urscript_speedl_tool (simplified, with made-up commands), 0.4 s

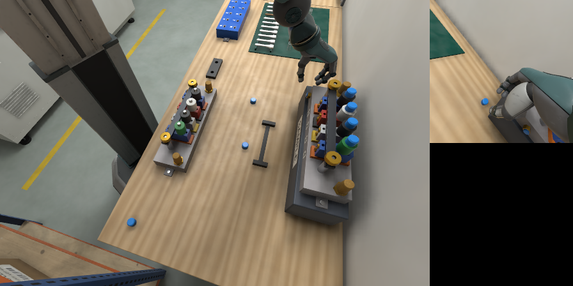R 263 442 475, -1 100 0, 100 1 -7, 33, tips 15 23 125, 21 70 125, 4 71 126. Base. Camera 524, -4 86 50, 100 5 0

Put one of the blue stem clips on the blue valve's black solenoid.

speedl(in_tool([0.017, 0.031, 0.097, 0.00, 0.00, -0.03]), a=5)
rq_move(168)
set_thumb([0.000, 0.000, 0.000])
set_index([0.000, 0.000, 0.000])
set_middle([0.000, 0.000, 0.000])
set_base([0.000, 0.000, 0.000])
